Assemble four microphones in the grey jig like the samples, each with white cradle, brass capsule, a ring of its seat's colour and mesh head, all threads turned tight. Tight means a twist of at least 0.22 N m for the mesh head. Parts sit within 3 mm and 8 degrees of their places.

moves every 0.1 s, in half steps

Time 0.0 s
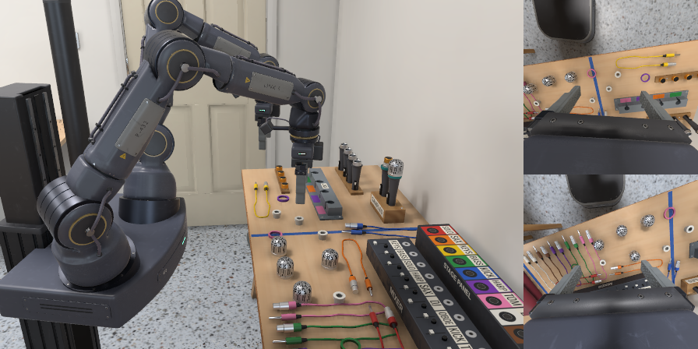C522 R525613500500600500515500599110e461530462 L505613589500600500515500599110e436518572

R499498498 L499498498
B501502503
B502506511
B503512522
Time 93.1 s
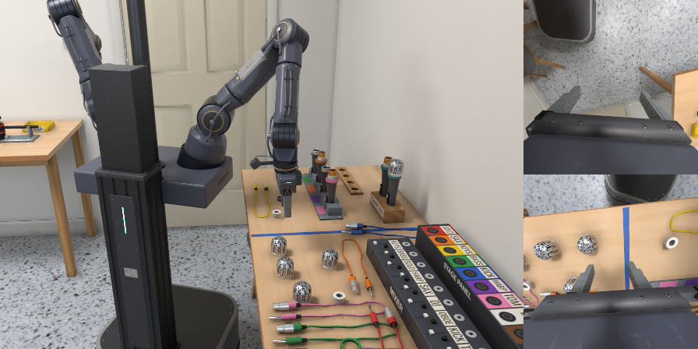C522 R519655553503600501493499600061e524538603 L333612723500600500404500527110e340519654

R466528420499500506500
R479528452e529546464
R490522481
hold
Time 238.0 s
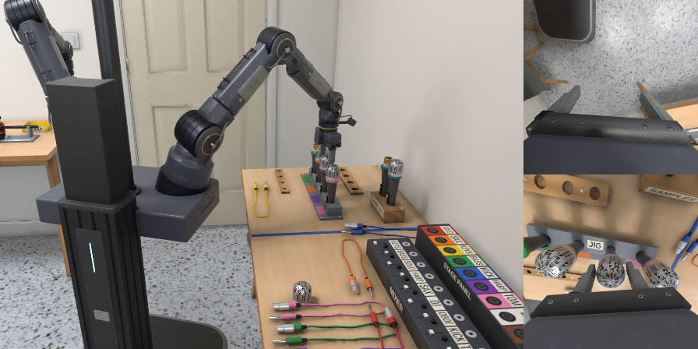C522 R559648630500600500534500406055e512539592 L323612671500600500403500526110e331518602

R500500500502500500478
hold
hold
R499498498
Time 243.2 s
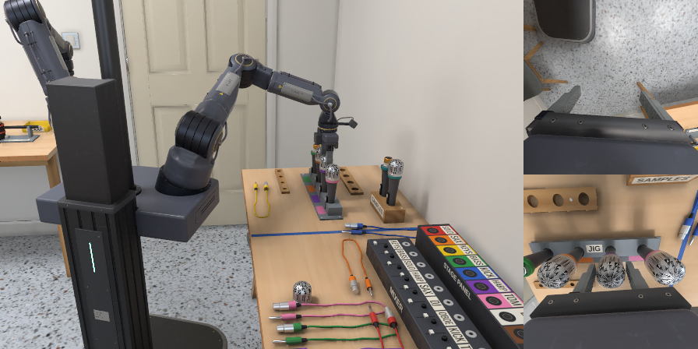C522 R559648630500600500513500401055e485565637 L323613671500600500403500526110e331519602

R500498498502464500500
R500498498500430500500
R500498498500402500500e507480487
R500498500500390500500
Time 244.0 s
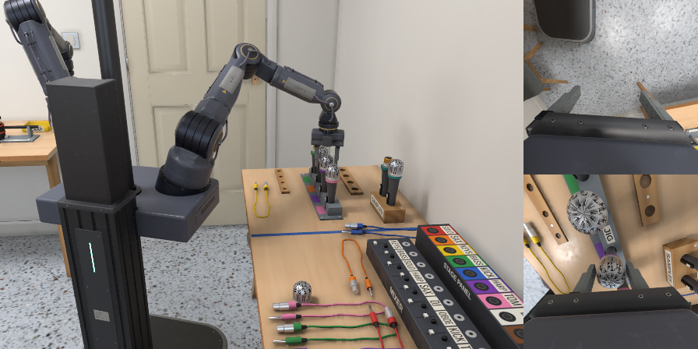C522 R559648630500600500600500493055e489557631 L323613671500600500403500526110e331519602

R500498498500384500500
R500500498500384500500e514476477
R500500498502382500500
R499498498502384500500
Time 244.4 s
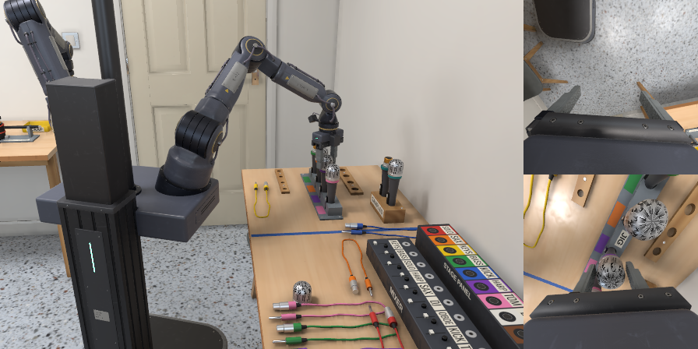C522 R559648630500600500572500570055e492551625 L323613671500600500403500526110e331519602

R499498498500384500500e515478473
R499498498500386500500
R500500500500384500500
R500498500500384500500
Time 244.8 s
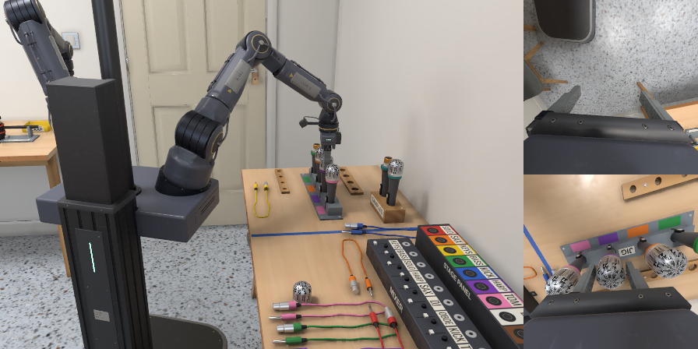C522 R559648630500600500497500600055e496546618 L323613671500600500403500526110e331519602

R500498498500382500500e517484471
R499498498500386500500
R499498498500386500500
R499498498500386500500
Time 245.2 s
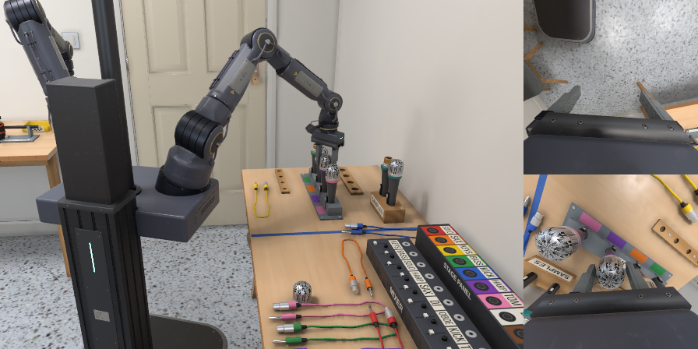C522 R559648630500600500424500565055e500542612 L323613671500600500403500526110e331519602

R500498498500386500500
R499500498500386500500e519492472
R500498498500382500500
R498500500500384500500
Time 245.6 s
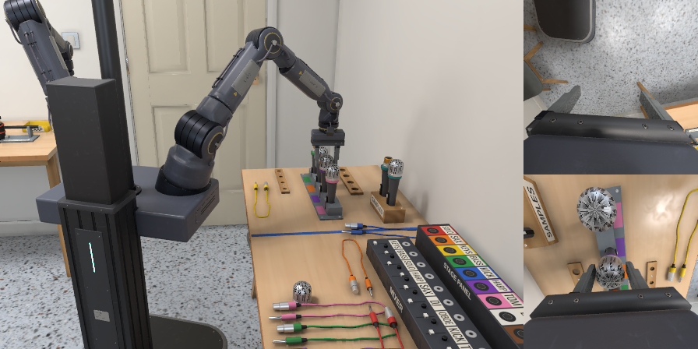C522 R559648630500600500401500487055e504540605 L323612671500600500403500526110e331518602

R500498500502384500500
R499498498500386500500e516498475
R500498498500384500500
R498500500500382500500
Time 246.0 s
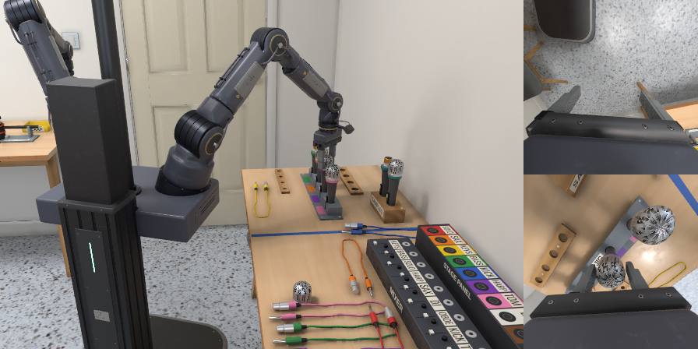C522 R559648630500600500442500418055e508539599 L323613671500600500403500526110e331519602

R499498498500382500500
R499498498500384500500
R499498498502396500500
R499500498502410500500e510502484
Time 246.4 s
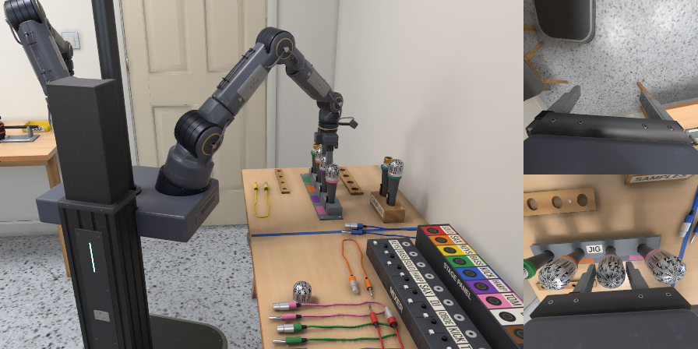C522 R559648630500600500518500402055e512540593 L323612671500600500403500526110e331519602

R499498498500446500500
hold
R500498500
R500498500500500500478
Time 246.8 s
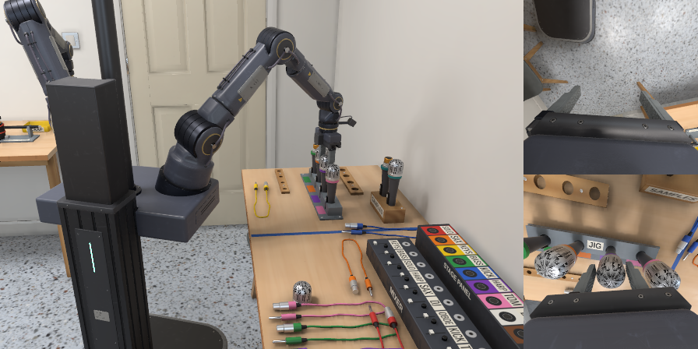C522 R559648630500600500533500406055e512540592 L323612671500600500403500526110e331519602

hold
hold
R499500498
hold
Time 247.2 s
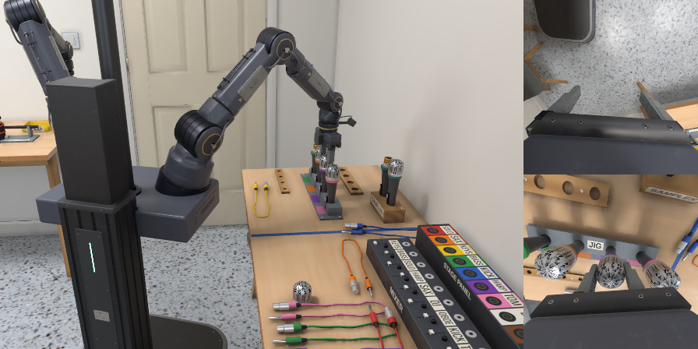C522 R559648630500600500533500406046e512540592 L323612671500600500403500526110e331519602

hold
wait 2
R499500498500528500500
R499500498500560500500
R498500500500588500500
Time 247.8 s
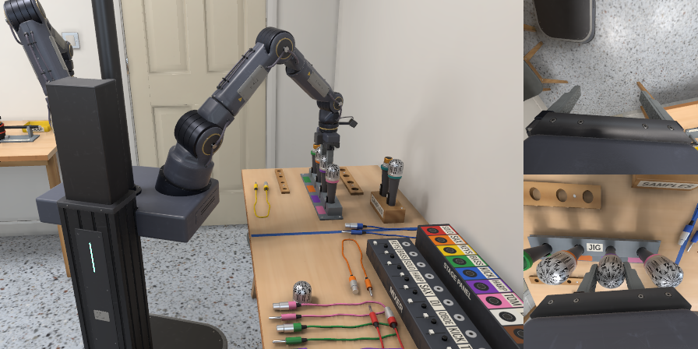C522 R559648630500600500514500401045e511540593 L323612671500600500403500526110e331519602

R498500500500606500500
R498500500500614500500
R499500498500616500500
R499500498500614500500e479502534
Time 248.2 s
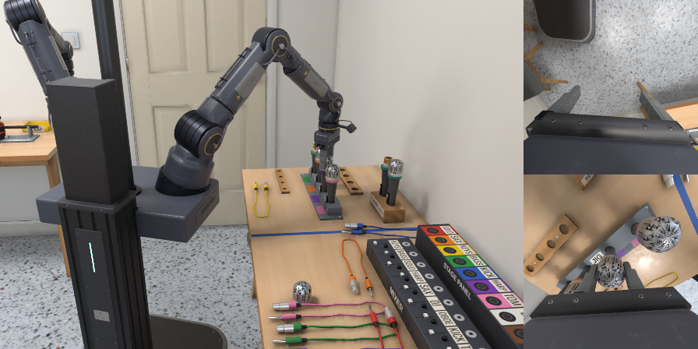C522 R559648630500600500439500420045e508539598 L323612671500600500403500526110e331519602

R499500498500616500500
R498500500500614500500
R498500500500616500500
R498500500500614502500
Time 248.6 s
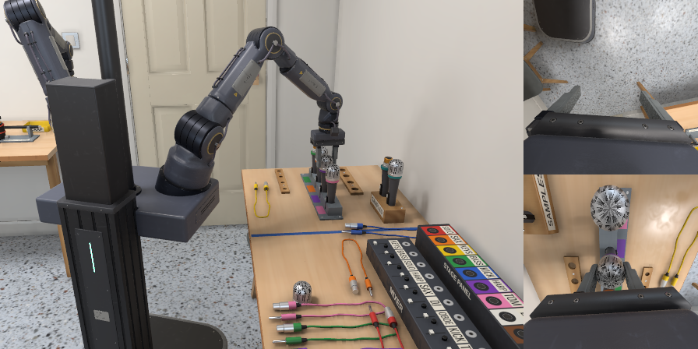C522 R559648630501600500400501492045e504540604 L323612671500600500403500526110e331519602

R499500498500614502500
R499500498500616500500e478514538
R499500498500618500500
R498500500500616502500
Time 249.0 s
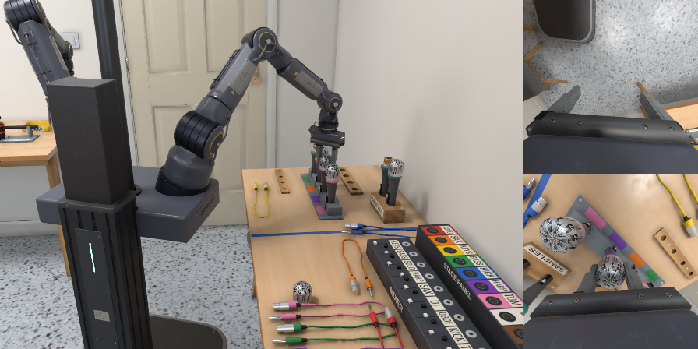C522 R559648630501600500426500568045e500542611 L323613671500600500403500526110e331519602

R498500500500616502500
R498500500500614500500e480520538
R499500498500618500500
R499500498500618500500
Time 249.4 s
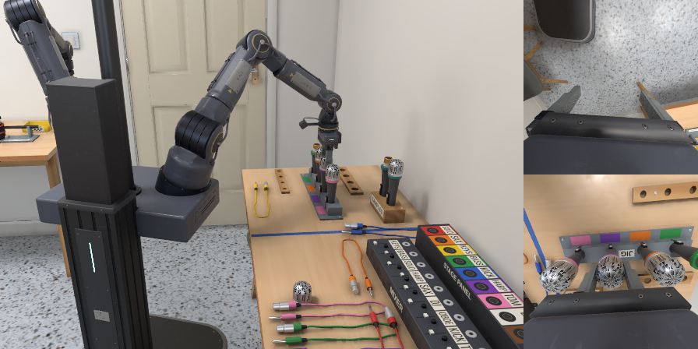C522 R559648630501600500501500600045e495545618 L323612671500600500403500526110e331519602

R499500498500616500500
R498500500502614500500e483528535
R498500500502614500500
R498500500500614500500
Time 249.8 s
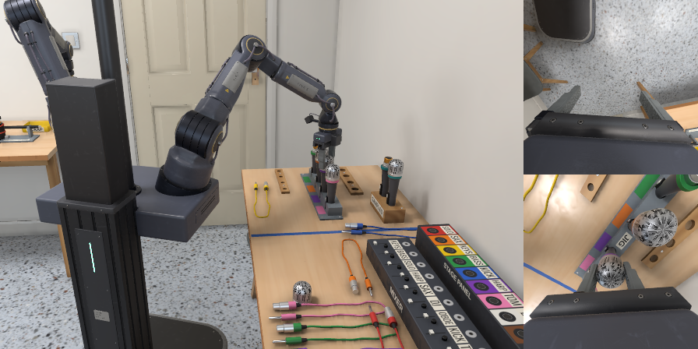C522 R559648630500600500574500567045e492550625 L323612671500600500403500526110e331518602

R498500500500618500500
R499500498502618500500e487532528
R500500498502616500500
R500500500502614500500
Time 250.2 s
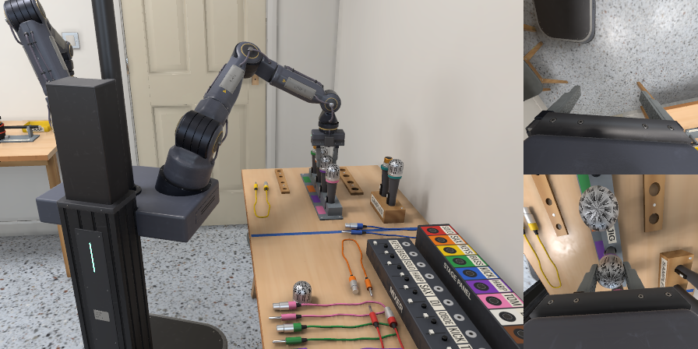C522 R559648630500600500599500488045e489556630 L323613671500600500403500526110e331519602

R498500500500610500500
R498500500500598500500e491528520
R498500500502582500500
R499500498502560500500
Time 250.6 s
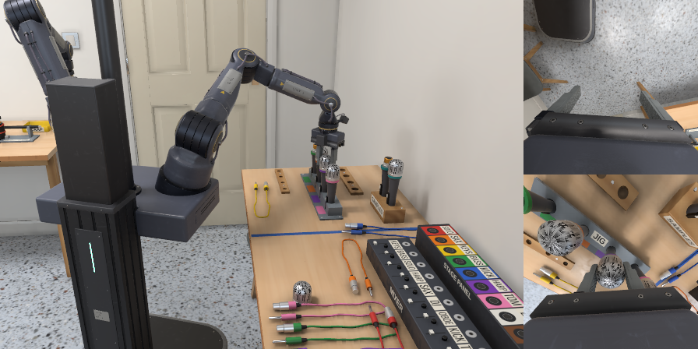C522 R559648630500600500569500428045e487561634 L323612671500600500403500526110e331518602

R500500500500548500500
R500500500500542500500
R500500498502538500500
R499500498502526500500
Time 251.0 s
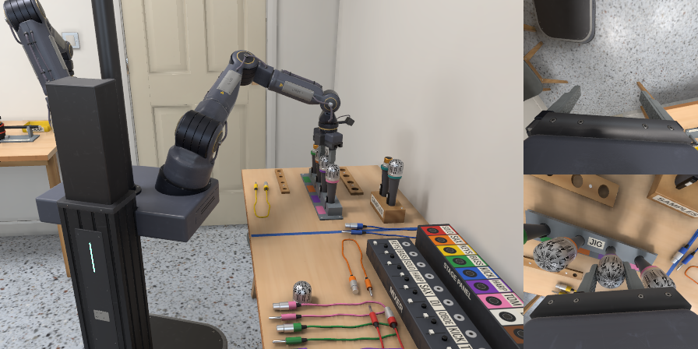C522 R559648630500600500545500411045e486563635 L323613671500600500403500526110e331518602

hold
hold
R500498500500498500500
R502498500500492500515
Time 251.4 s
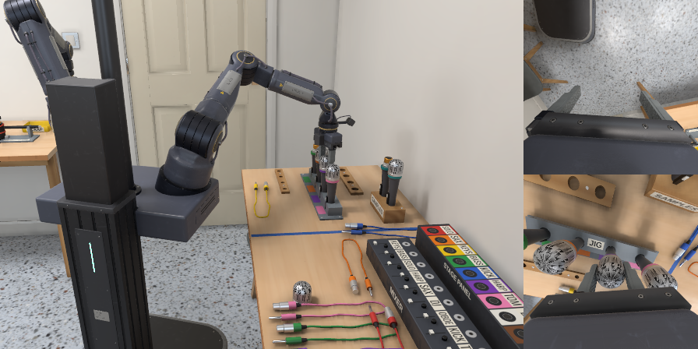C522 R559648630500600500543500410045e486563635 L323613671500600500403500526110e331518602

R502498499500492500500
hold
hold
hold
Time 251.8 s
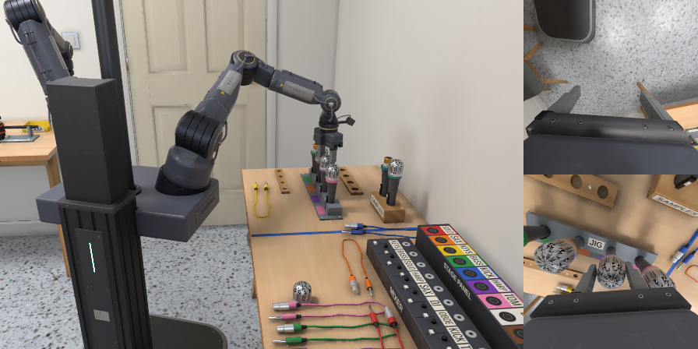C522 R560648630500600500546500411059e486563635 L323613671500600500403500526110e331518602

hold
hold
hold
R499482498500498500500e496498501
R499462498500496500500e493488496
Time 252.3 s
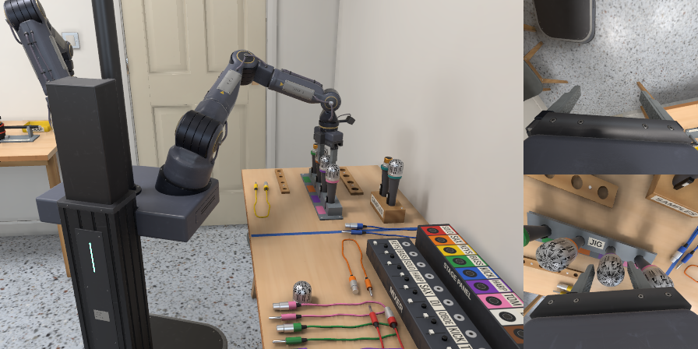C522 R560646630500600500547500412060e486562635 L323613671500600500403500526110e331518602

R499432498500490500500e489468487
R498412491500484500500e486454480
R492420463502480500500e485448476
R484446428500478500500
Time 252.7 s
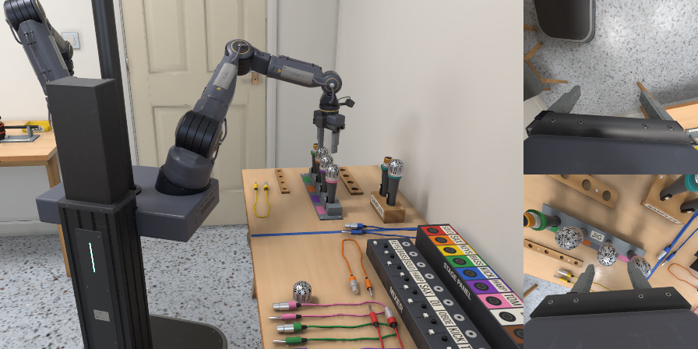C522 R559631625500600500557500418060e483554631 L323612671500600500403500526110e331518602

R478482404500478500500
R476508395500480500500
R474522393500480500500
R474524393500480502500e517476471
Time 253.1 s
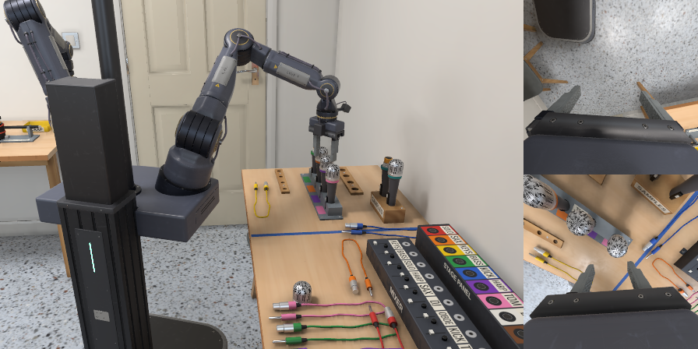C522 R554632603500600501569500428060e484545624 L323613671500600500403500526110e331518602

R474522393500480502500e524480469
R477522392498480500500
R476522393498480500500
R473524391500478500500
